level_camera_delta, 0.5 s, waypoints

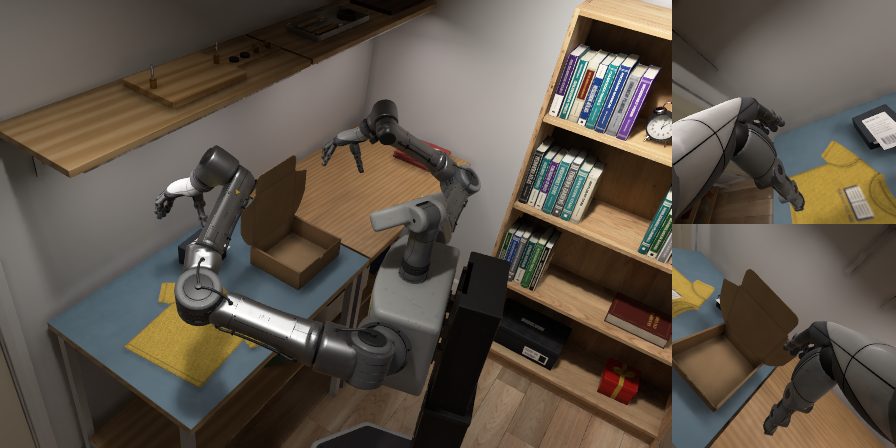R 130 1041 1690, 0 100 0, -95 0 31, 104, tips 9 -10 133, 25 112 135, 7 113 135, -11 113 131. L -304 1010 1311, 0 100 0, 95 0 -31, 104, tips 9 10 133, 25 -112 135, 6 -113 135, -11 -113 131. Base. Camera 2161, 6 60 80, 99 -10 0

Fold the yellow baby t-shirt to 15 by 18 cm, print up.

R503504508499500500500 L503500508499500500500 B500530500
